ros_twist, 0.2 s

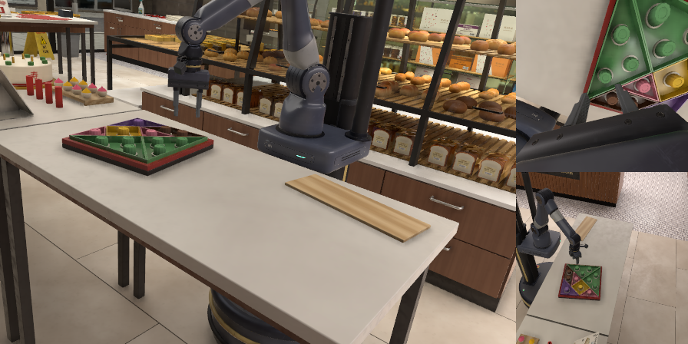R 417 -165 944, -1 0 -100, 73 -68 0, 50. Base. Camera 1285 745 1269, -75 -55 -36, -62 78 11

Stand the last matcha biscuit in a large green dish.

twist: {linear: {x: -0.113, y: 0.051, z: 0.150}, angular: {x: 0.00, y: 0.00, z: 0.00}}
gripper: {position: 0.079}
cmd_vel: {linear: {x: 0.000, y: 0.000}, angular: {z: 0.00}}
